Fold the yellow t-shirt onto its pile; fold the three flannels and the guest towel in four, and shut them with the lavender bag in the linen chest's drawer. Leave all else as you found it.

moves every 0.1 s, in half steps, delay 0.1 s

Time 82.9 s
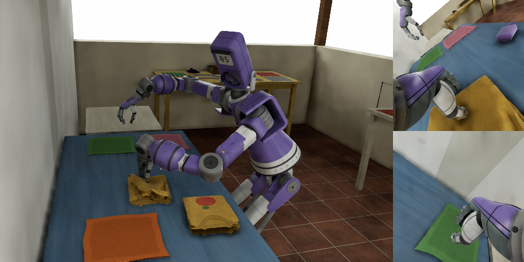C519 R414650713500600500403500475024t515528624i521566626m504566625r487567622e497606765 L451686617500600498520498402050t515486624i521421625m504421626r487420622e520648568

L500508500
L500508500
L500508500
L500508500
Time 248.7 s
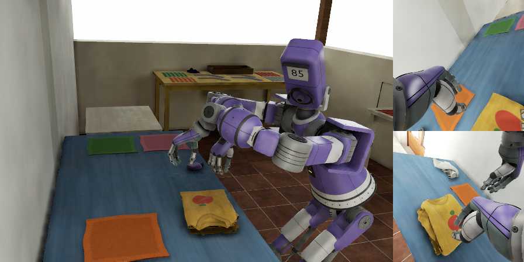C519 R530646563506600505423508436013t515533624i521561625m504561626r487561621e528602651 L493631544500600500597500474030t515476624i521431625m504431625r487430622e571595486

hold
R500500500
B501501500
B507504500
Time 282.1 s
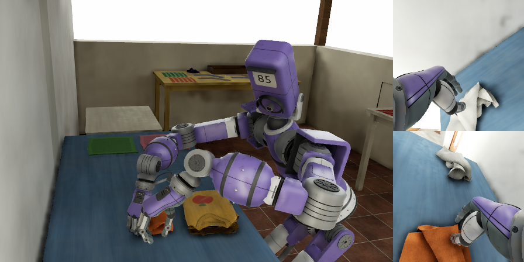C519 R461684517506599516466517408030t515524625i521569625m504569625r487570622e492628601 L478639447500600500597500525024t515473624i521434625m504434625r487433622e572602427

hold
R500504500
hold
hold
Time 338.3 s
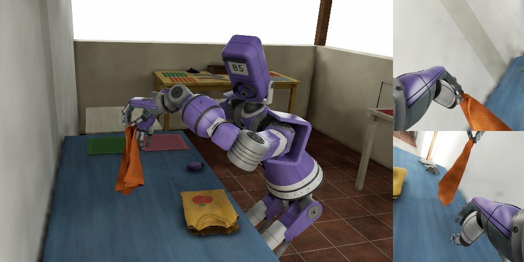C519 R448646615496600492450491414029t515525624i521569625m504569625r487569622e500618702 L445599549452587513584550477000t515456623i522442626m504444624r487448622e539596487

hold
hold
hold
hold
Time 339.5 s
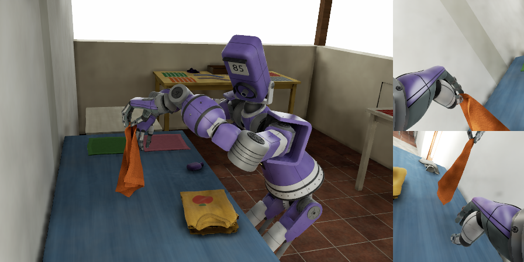C519 R449646615496600492450491414029t515525624i521569625m504569625r487569622e500618701 L446599549452587514584550477000t515456623i522442626m504444624r487448622e539596487

hold
hold
hold
hold
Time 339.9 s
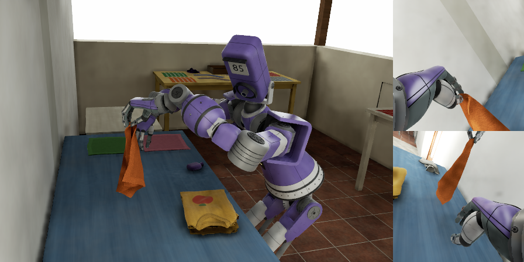C519 R449646615496600492450491414029t515525624i521569625m504569625r487569622e500618701 L446599549452587514584550477000t515456623i522442626m504444624r487448622e539596487

hold
hold
hold
hold
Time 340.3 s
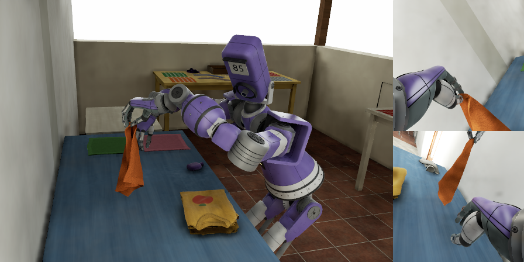C519 R449646615496600492450491414029t515525624i521569625m504569625r487569622e500618701 L446599549452587514584550477000t515456623i522442626m504444624r487448622e539596487

hold
hold
hold
hold
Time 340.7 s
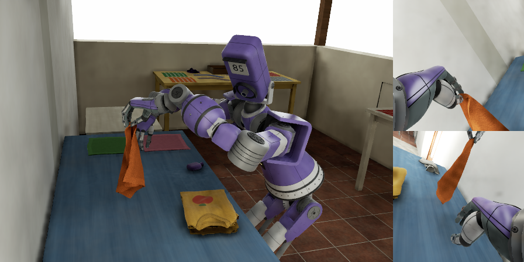C519 R449646615496600492450491414029t515525624i521569625m504569625r487569622e500618701 L446599549452587514584550477000t515456623i522442626m504444624r487448622e539596487

hold
hold
hold
hold
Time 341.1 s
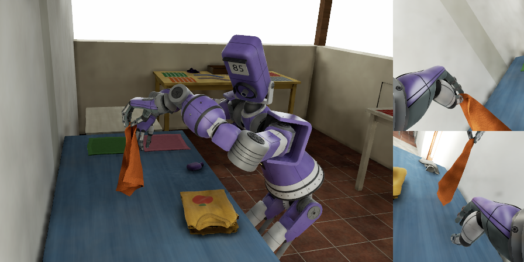C519 R449646615496600492450491414029t515525624i521569625m504569625r487569622e500618701 L446599549452587514584550477000t515456623i522442626m504444624r487448622e539596487

hold
hold
hold
hold
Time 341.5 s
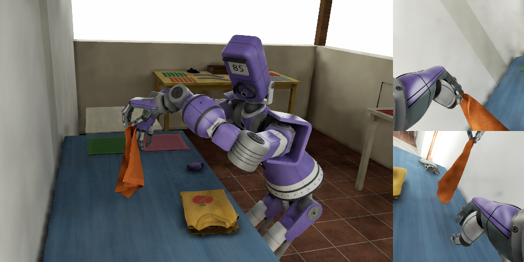C519 R449646615496600492450491414029t515525624i521569625m504569625r487569622e500618701 L446599549452587514584550477000t515456623i522442626m504444624r487448622e539596487

hold
hold
hold
hold
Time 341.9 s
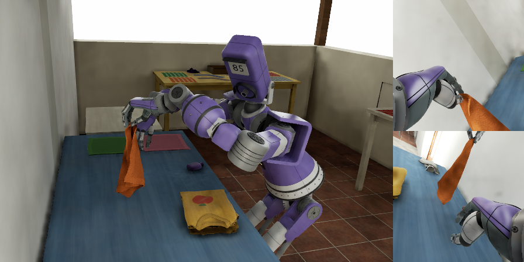C519 R449646615496600492450491414029t515525624i521569625m504569625r487569622e500618701 L446599549452587514584550477000t515456623i522442626m504444624r487448622e539596487

hold
hold
hold
hold
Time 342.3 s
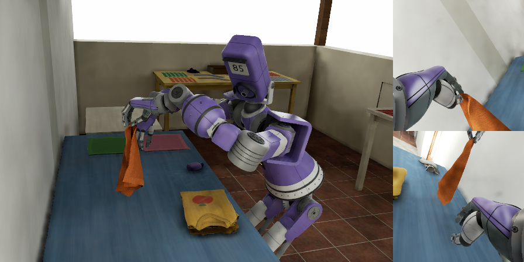C519 R449646615496600492450491414029t515525624i521569625m504569625r487569622e500618701 L446599549452587514584550477000t515456623i522442626m504444624r487448622e539596487

hold
hold
hold
hold
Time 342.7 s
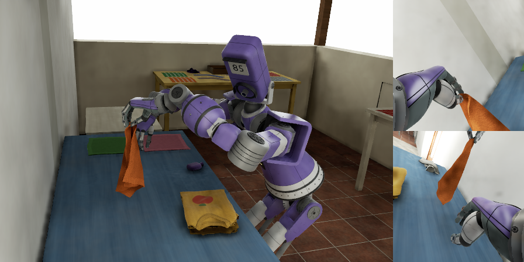C519 R449646615496600492450491414029t515525624i521569625m504569625r487569622e500618701 L446599549452587514584550477000t515456623i522442626m504444624r487448622e539596487

hold
hold
hold
hold
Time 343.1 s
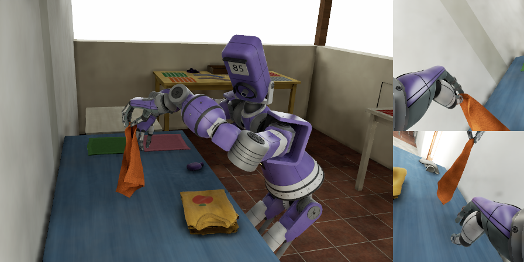C519 R449646615496600492450491414029t515525624i521569625m504569625r487569622e500618701 L446599549452587514584550477000t515456623i522442626m504444624r487448622e539596487

hold
hold
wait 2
R495500511500502500500 L498502506
R492498523500504500500 L497504515
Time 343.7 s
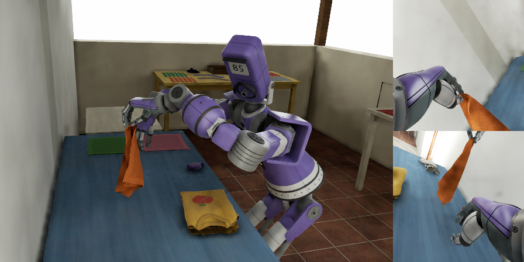C519 R448646615495600492450491414029t515525624i521569625m504569625r487569622e500618702 L445599549452587514584550477000t515456623i522442626m504444624r487448622e539596487

R486496539500506500500 L495510526499502497500
R481496550501506498500 L493512532498502496500
R478496558503508499500 L492516538499502494500
R476494561503508499500 L492518541499502494500
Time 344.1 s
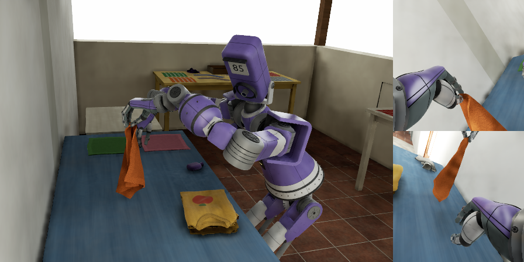C519 R445645625496600493446492416029t515525624i521569625m504569625r487569622e504616706 L444602556455588514585547475000t515456623i522442626m504444624r487448622e534596490

R476494561501508498500 L494520542499502494500
R476494558501508498500 L494520542499504494500
R477496557503508499500 L494522542496504495500
R477496557503508499500 L495524544497504493500e476494522
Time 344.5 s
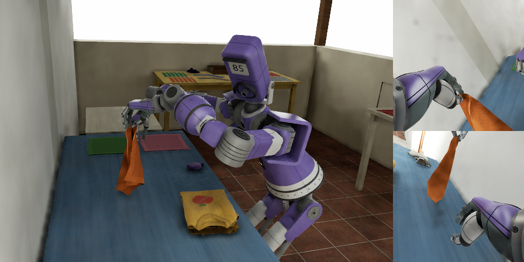C519 R440644638496600494441493420029t515525624i521569625m504569625r487569622e508615709 L443606565459590513586543473000t515456623i522442626m504444624r487448622e529596495

R476498554503508499500 L495526544499504494500
R477498552503508499500 L496526543499504494500
R478498548501506498500e510492507 L496528543497504493500
R479498546501506498500e508492506 L496528543497506493500
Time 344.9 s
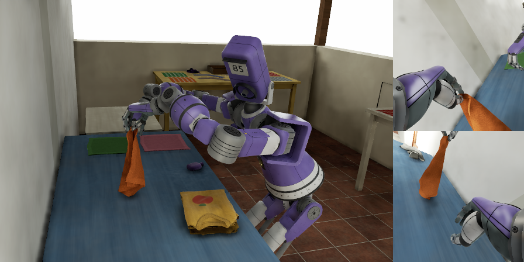C519 R436644648496600496437494423029t515525624i521569625m504569625r487569622e510615710 L442611573463592513587539470000t515456623i522442625m504445624r487448622e524596498

R477500545503506499500e507494504 L497530544497506493500
R478502543503506499500 L497534544497506493500
R477500542501506498500 L496534545497508493500
R477498542501506498500 L498538547497508491500
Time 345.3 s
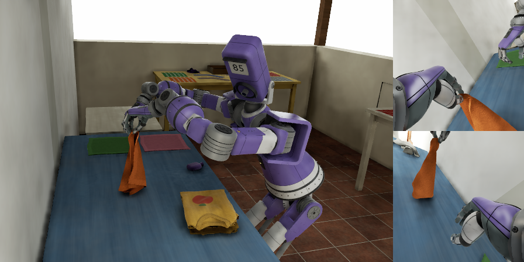C519 R430644659498600497433496426029t515525624i521569625m504569625r487569622e511613711 L442619583469594513587534464000t516457623i522442625m504445624r487448622e518597506

R476500539503506499500 L501540546497508491500
R477500538503506499500 L501542546497508491500
R478500536503504499500 L501544546497510491500
R478498536503504499500 L502544547497510491500
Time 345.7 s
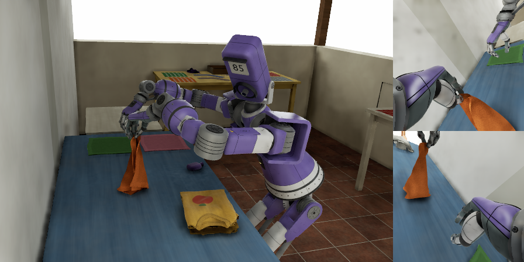C519 R426644667498600498430498428029t515525624i521569625m504569625r487569622e509614710 L442628593477596512587526458000t516457623i522442625m504445624r487448622e513600513

R480500534502504497500 L502546547496510492500
R481500533501504498500 L503546545496510492500e479506539
R482500531503504499500 L503546545496510492500e481508536
R483500529503504499500 L506546545496508492500
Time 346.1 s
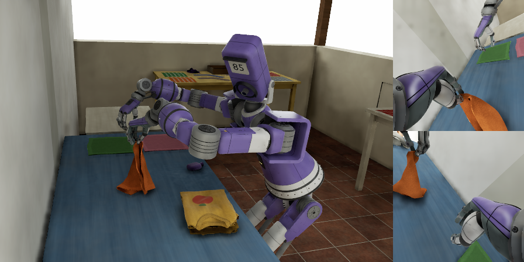C519 R422643674499600499428499430029t515525624i521569625m504569625r487569622e507613708 L443637603483598510585520451000t516457623i522442625m504445624r487448622e508602520

R484502528501504498500 L506550545496508492500
R485496526500504500500 L504540544496510495500
R486502524 L507544543496510495500
R487502523500502500500 L509544544496508495500
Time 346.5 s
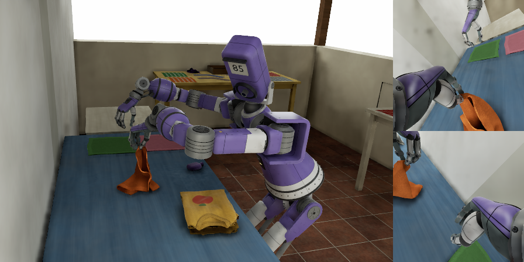C519 R419644679500600500427500432029t515525624i521569625m504569625r487569622e505614707 L445646611488599508583514445000t516457623i522442625m504445624r487448622e506606526

R489502524500504500500 L510542543496508495500
R489500524 L510542543496508495500
R490500522502502501500 L511544541496508495500
R489502519502502501500 L513544542496508495500e492514538
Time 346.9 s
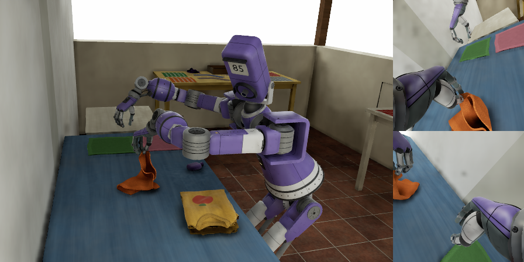C519 R416644685500600500425500433029t515525624i521569625m504569625r487569622e503614705 L447657621493600505579509440000t516457623i522442625m504445624r487448622e503611536

R489504519500502500500 L514544543496508495500e493514539
R492504519500502500500 L514544543498508496500e495518537
R492504519500504500500 L516544542498508496500
R492504516 L517542540498508496500
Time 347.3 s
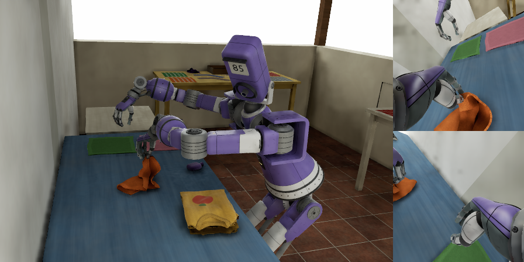C519 R415645688500600500424500435029t515525624i521569625m504569625r487569622e502614704 L450665629496600503576505435000t516457623i522442625m504445624r487448622e502613542

R493504514 L518542541498506496500
R493504514 L518544541497506498500e503542538
R496504514500502500500 L519542539497508498500e504544537
R496504509 L517536533498506499500e503530531
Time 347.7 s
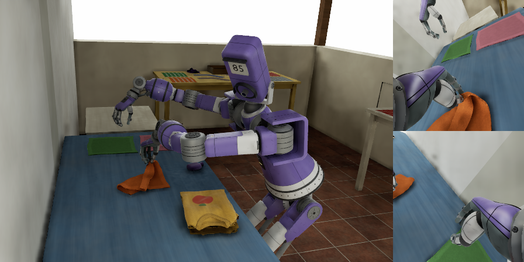C519 R413646692500600500423500436029t515525624i521569625m504569625r487569622e500613703 L455675639499600501572501431000t516457623i522442625m504445624r487448622e502622552

R497504508 L512526525498504499500
L509518518498504499500
R499502502 L506512509
hold
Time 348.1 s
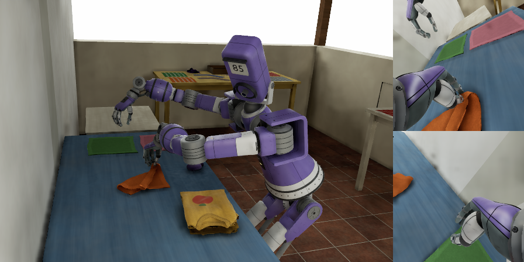C519 R412646693500600500423500436029t515525624i521569625m504569625r487569622e500613702 L457680643500600500570500429000t516457623i522442625m504446624r487448622e502625556

L500500500
hold
hold
hold
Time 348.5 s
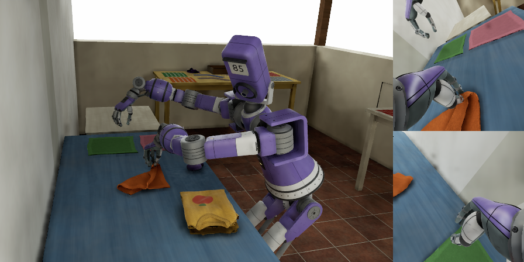C519 R412646693500600500423500436029t515525624i521569625m504569625r487569622e500614702 L457680643500600500570500429000t516457623i522442625m504446624r487448622e502625556

hold
hold
hold
hold
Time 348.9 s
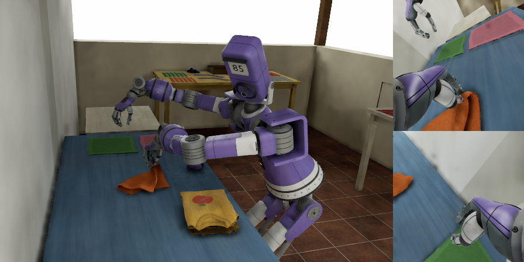C519 R412646693500600500423500436029t515525624i521569625m504569625r487569622e500614702 L457680643500600500570500429000t516457623i522442625m504446624r487448622e502625556

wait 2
L499502502t502481491i498514494
L499502504t500493496i498506497m500498499r500494500
L499502509t499510501i499495500m500490501r500488500
R502500501 L498502511t499518501i499489500m500486501r500484500
R503500499 L498504511t500519502i500488500m500488501
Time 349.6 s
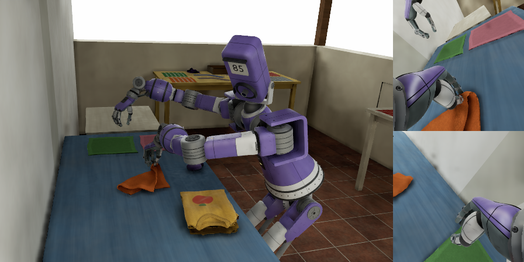C519 R412646693500600500423500436029t515525624i521569625m504569625r487569622e500614702 L457680644500600500570500429001t515458622i521441625m504442624r487443622e502625557

L499504509t500512501i500492500m500494501
R504498498 L498504506501500498500t500504500i500498500
R504498498 L499502504
R504500498 L501500506
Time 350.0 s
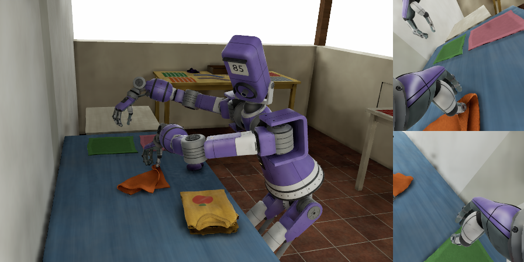C519 R413646693500600500423500436029t515525624i521569625m504569625r487569622e501614703 L456681646501600500570500429030t515476624i521430625m504431626r487431622e503625560

R507500497 L501500506
R507500497e515494510
R507500497 L502502501
R508500496
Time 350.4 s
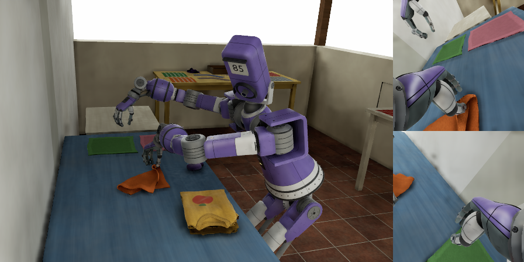C519 R414646692500600500423500436029t515525624i521569625m504569625r487569622e502613705 L456681647501600500570500429030t515476624i521431625m504431626r487431622e503625560

R510502492 L503496499
R518504488500498500500 L505478496500496500500
R528506480 L508456488500494500500
R542508470500496500500 L512436479500490500500
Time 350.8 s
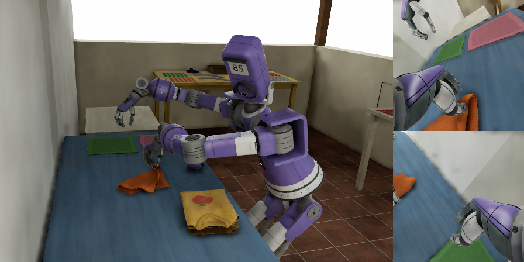C519 R417647690500600500424500435029t515525624i521569625m504569625r487569622e507613708 L457678646501600500572500430030t515476624i521431625m504431626r487431622e502623558

R550512461500494500500 L514428468500488500500e493456460
R549514458 L517440463500486500500
R545514461500496500500 L518462459500486500500
R542514463 L518476452500484500500
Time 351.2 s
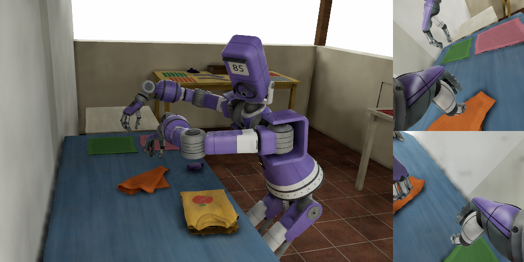C519 R426649683500600501425500433029t515525624i521569625m504569625r487569622e514613713 L460666640500600501577500436030t515476624i521431625m504431626r487431622e501617552

R541514460498496499500 L519480443498484499500
R541512460498496499500 L523482436498484499500
R542514458498496499500 L524484427498482499500e511488433
R540514457500496500500 L525488418500480500500e515486426
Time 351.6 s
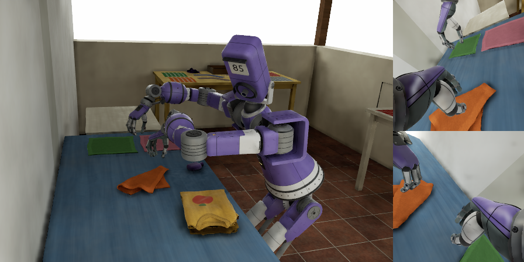C519 R436652674500600500427500431029t515525624i521569625m504569625r487569622e521611717 L465661627500600500585500447030t515476624i521431625m504431626r487431622e503614537

R539514456 L528492415501480498500
R537514459500498500500 L529494413499480497500
R532512463 L526494421498482499500
R524510471 L520498434498486499500
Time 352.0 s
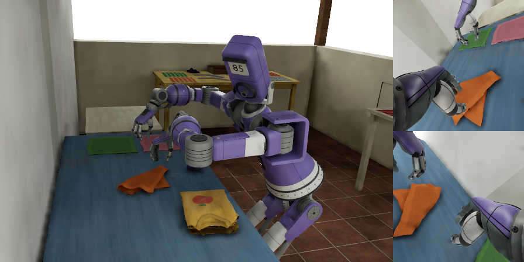C519 R444655665500600501429500430029t515525624i521569625m504569625r487569622e525610718 L470659609500600501591500460030t515476624i521431625m504431626r487431622e507613522

R519508479498498499500 L515500452498490499500
R509504489 L508500474
hold
hold
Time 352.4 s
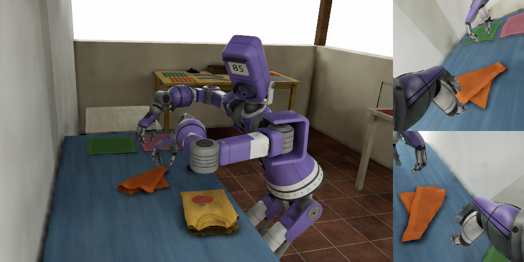C519 R447656661500600500429500429029t515525624i521569625m504569625r487569622e525610719 L473659600500600500594500465030t515476624i521431625m504431626r487431622e510614517

hold
hold
R499500497 L500500500
R499500494 L499500497 B499498500
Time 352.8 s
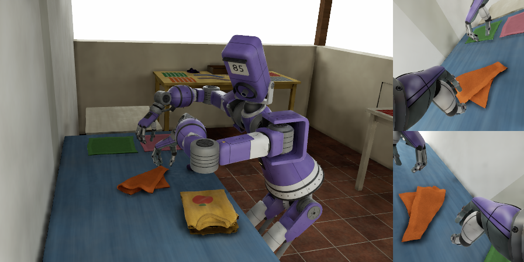C519 R447656661500600500429500429029t515525624i521569625m504569625r487569622e525610719 L473659600500600500594500465030t515476624i521431625m504431626r487431622e510614517

R499500494 L499500494 B499497500
R499498494 L500500493e503494495 B499496500
R499500490 L499500490e504494493 B498496500
R499500487 L499500487e506496487 B498495500
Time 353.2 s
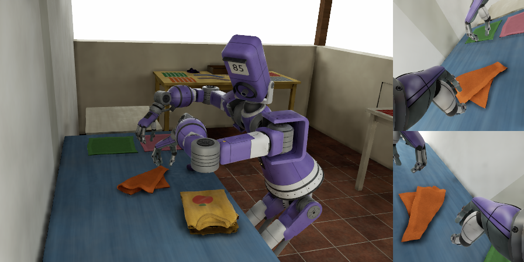C519 R447656661500600500429500429029t515525624i521569625m504569625r487569622e524610720 L473659600500600500594500465030t515476624i521431625m504431626r487431622e511613517

R499500487 L500502486 B498494500
R497500486 L498500484 B497493500
R497500483 L497500483 B497492500
R501500481 L499500483 B497491500
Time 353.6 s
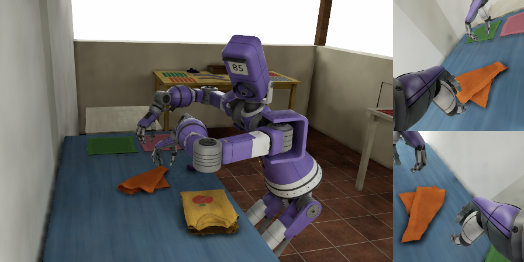C519 R447656661500600500429500429029t515525624i521569625m504569625r487569622e523612722 L473659600500600500594500465030t515476624i521431625m504431626r487431622e513613517

R499500480 L498500482 B496491500
R497500479 L497500479 B496490500
R498500477 L498500474 B496489500
R497500476 L498500474 B496489500
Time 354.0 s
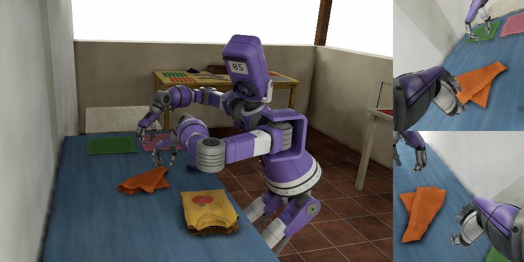C519 R447656661500600500429500429029t515525624i521569625m504569625r487569622e520613725 L473659600500600500594500465030t515476624i521431625m504431626r487431622e516613518

R496502473 L497500476 B495488500
R497500472 L498500474 B495487501
R500500471 L497500472 B495487501
R497500472 L497500472 B495487500
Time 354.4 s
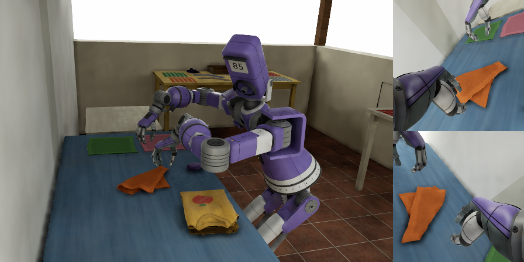C519 R447656660500600500429500429029t515525624i521569625m504569625r487569622e517615729 L473659600500600500594500465030t515476624i521431625m504431626r487431622e520613519

R495500468 L498500467 B494486500
R495500468e478502486 L498500467e521494476 B494485500
R498500467 L497500469e521492476 B494484500
R498500467 L496500466500498500500 B494484500
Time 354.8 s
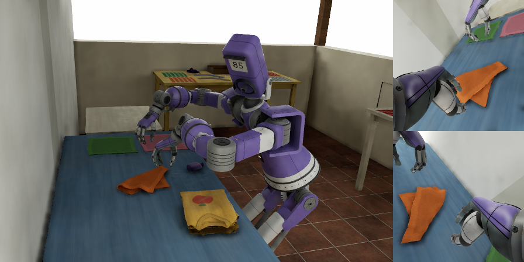C519 R447656660500600500429500429029t515525624i521569625m504569625r487569622e513616732 L473659600500600500594500465030t515476624i521431625m504431626r487431622e525613521

R498500467 L496500466 B494484500
R496498466 L496500466 B494484500
R497500465 L497500465 B494484500
R496500466 L497500465 B494484500
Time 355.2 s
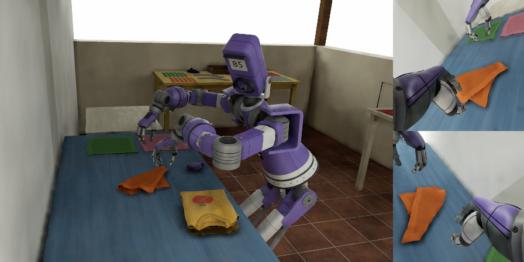C519 R447656660500600500429500429029t515525624i521569625m504569625r487569622e510618735 L473659600500600500594500466030t515476624i521431625m504431626r487431622e529613523

R496500463 L496500463 B494484500
R496500463 L496502463 B493483501
R497500465 L497500465 B493483501
R497500465 L499500466 B494483500
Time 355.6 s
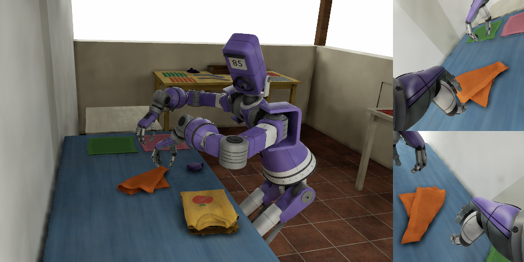C519 R447656660500600500430500429029t515525624i521569625m504569625r487569622e505620738 L473659600500600500594500466030t515476624i521431625m504431626r487431622e536613527

R497500465 L497500465 B494484500
R496500463 L496500463 B494484500
R497500465 L496498466e521492487 B494484500
R499500466 L497500465e524492485 B494484500
